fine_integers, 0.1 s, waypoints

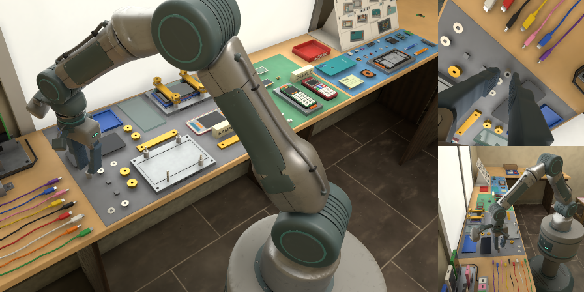R 599 15 44, -1 -1 -100, 100 1 -1, 23. Base. Camera 22 474 760, 30 -67 -68, -88 -47 6
59930,1459,4443,-22056,-22331,165,2264,0,0,0

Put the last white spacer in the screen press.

60173,1664,4350,-22223,-22200,41,2263,1,5,1
